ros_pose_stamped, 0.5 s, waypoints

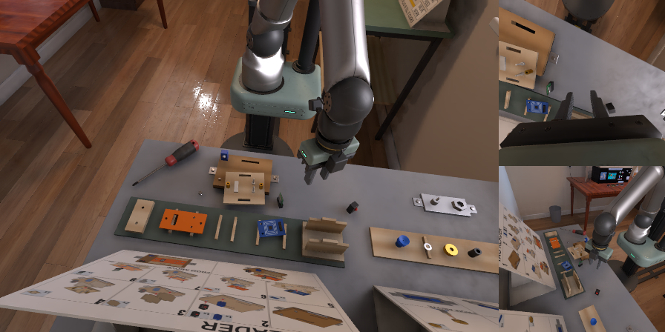R 500 174 843, 0 0 -100, -48 88 0, 32. Camera 874 52 1359, -59 -6 -80, -14 99 3
pose: {position: {x: 0.4998, y: 0.1742, z: 0.8433}, orientation: {x: 0.250, y: -0.968, z: 0.002, w: 0.001}}
gripper: {position: 0.0318}

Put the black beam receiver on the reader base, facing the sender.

pose: {position: {x: 0.5294, y: 0.2710, z: 0.8294}, orientation: {x: 0.352, y: -0.936, z: -0.002, w: -0.001}}
